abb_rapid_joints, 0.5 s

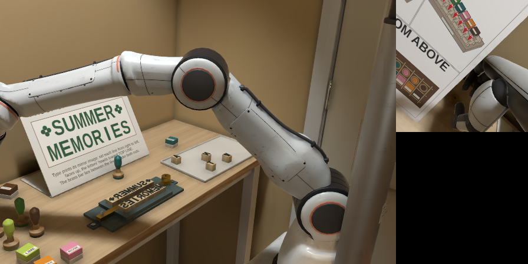R joints -35 41 66 -33 47 22, 729 436 33, -1 -1 -100, 97 23 -1, 18, tips 24 38 154, 25 95 156, 9 62 105, -14 57 94, -30 56 84. Torso joints 372. Base. Camera -209 731 571, 60 -71 -37, -75 -66 5
MoveAbsJ [-35.3,41.4,66.0,-32.8,46.6,21.5], vmax, fine, tool0;
g_MoveTo 18.4;
Set_thumb [23.5,38.4,154.2];
Set_index [24.5,94.5,156.3];
Set_middle [8.9,61.7,105.5];
Set_ring [-13.9,57.4,93.7];
Set_little [-30.1,55.6,84.3];
Set_torso [371.9];
Set_base [0.0,0.0,0.0];

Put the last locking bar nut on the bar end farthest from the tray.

MoveAbsJ [-35.2,41.1,67.9,-32.5,43.3,23.8], vmax, fine, tool0;
Set_index [24.6,94.7,155.9];
Set_middle [8.9,61.5,105.5];
Set_ring [-13.9,57.5,93.1];
Set_little [-30.1,56.0,83.9];
Set_base [-0.1,0.0,0.0];
